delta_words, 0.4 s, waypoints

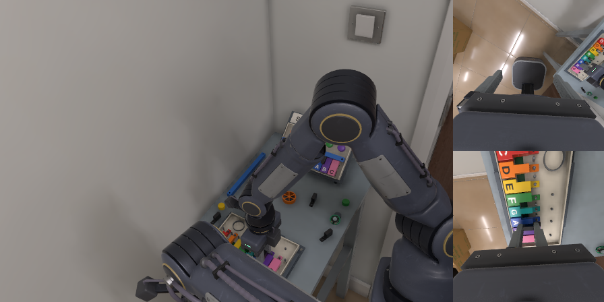R -8 864 543, 0 100 0, 58 0 82, 22. L -86 637 261, 0 100 0, 14 0 99, 110. Base. Camera 901, -8 68 73, 99 12 0

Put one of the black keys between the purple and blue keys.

R down 3 open 10 L right 0 B500500500
